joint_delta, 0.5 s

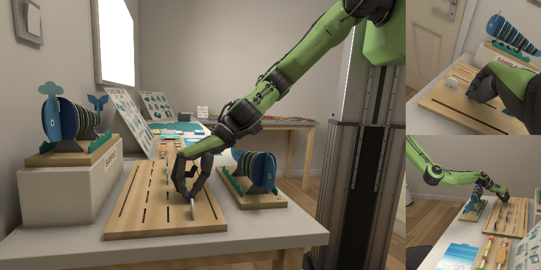R joints 2 42 70 -46 80, 471 -583 37, 27 -8 -96, 38 -91 18, 0, tips 16 41 123, 21 55 124, 4 54 124, -10 40 66. Torso joints 796. Base. Camera 904 -457 250, -96 -22 -18, -23 97 3

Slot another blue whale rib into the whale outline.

R499502501499501500t500510496i499496498m501496498r500500500 T551 B500500500
